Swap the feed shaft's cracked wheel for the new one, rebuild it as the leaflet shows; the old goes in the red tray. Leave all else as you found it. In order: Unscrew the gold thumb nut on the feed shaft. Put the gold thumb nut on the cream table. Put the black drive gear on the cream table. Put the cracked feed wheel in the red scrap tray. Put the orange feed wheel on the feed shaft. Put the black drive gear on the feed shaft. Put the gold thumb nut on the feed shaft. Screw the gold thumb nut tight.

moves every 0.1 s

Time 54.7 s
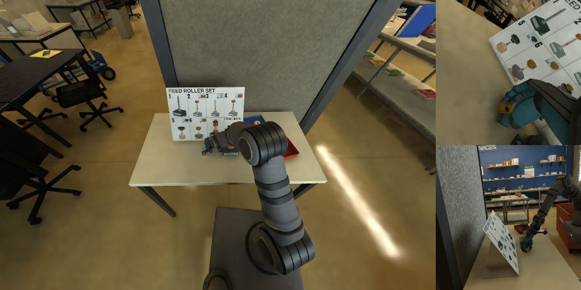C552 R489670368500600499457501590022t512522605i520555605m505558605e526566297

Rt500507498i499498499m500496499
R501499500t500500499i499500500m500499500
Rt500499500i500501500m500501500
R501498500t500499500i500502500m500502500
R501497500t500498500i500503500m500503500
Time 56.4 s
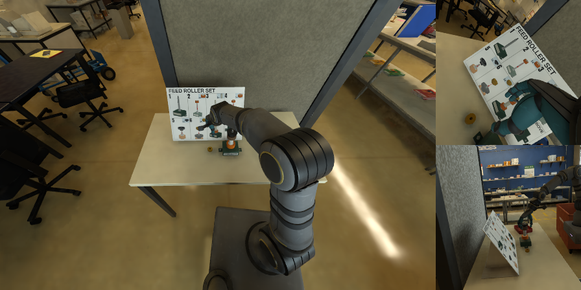C552 R494628368500600500470500595057t512505605i520574605m505575605e533551277

R557476502500507500500
R560490502500506500500
R557501502499506500500
R542516501
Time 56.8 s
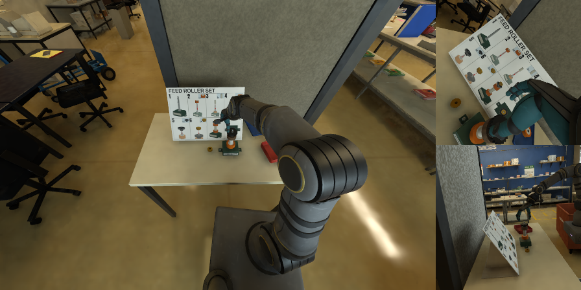C552 R512622369500600500477500597063t512502605i520578605m505577605e539549272

R525526501t500502500i500497500m500497500
R511531500500501500500t500503500m500498500
R504527500t501509500i500495500m500495500
R501519500t500503500i500495500m500496500
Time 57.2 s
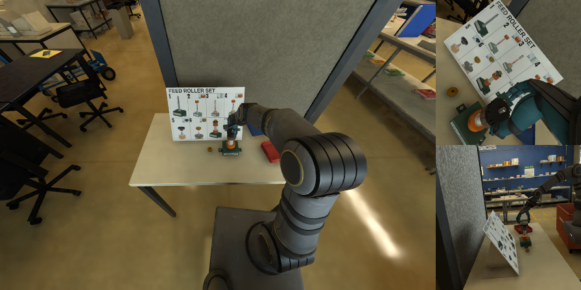C552 R519631369500600500479500598057t513505605i520575605m505575605e539550275

Rt500507500i500494500m500491500
R501504500t500503500i500494500m500495500
R501501500t500503500i500495500m500495500
Rt500501500i500499500m500499500
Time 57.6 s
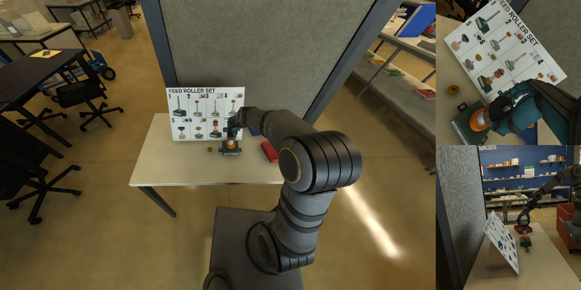C552 R519633369500600500479500598048t513509605i520569605m505569605e539550276

Rt500508499i500496500m500495499
Rt501517498i500493500m500492499
Rt501521497i499490499m500490498
hold
Rt501521496i499488498m500488497
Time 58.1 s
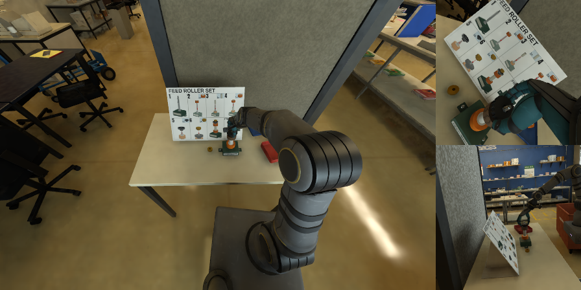C552 R519633369500600500479500598045t513511605i520568605m505568605e539550276

hold
hold
R501488500
R501476500
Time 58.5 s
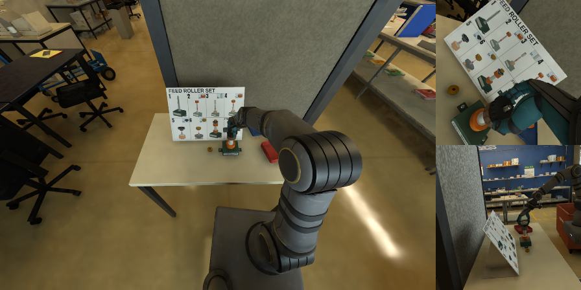C552 R519633369500600500479500598045t512510604i520567605m505568605e539550275

R502464500
R506462500
R522470501
R540483501
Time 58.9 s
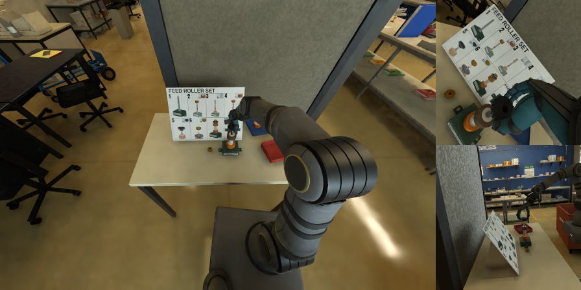C552 R521622369500600500479500598045t512510604i520567605m506568605e541548271

R555497502
R561508502t503522496
R557519502
R550528501
